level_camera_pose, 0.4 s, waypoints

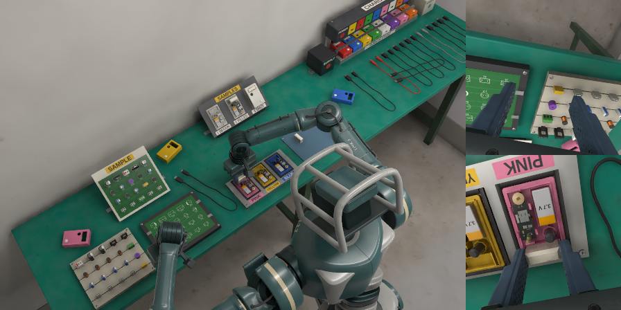R -19 1430 939, 1 100 -1, -80 1 -60, 35. L -255 1341 592, -24 97 9, -79 -14 -60, 60. Base. Camera 1474, -3 81 59, 100 3 0
R495857485501600499420501440035 L436835398476597509421486440060 B500500500

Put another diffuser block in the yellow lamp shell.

R495856485501600499420500441050
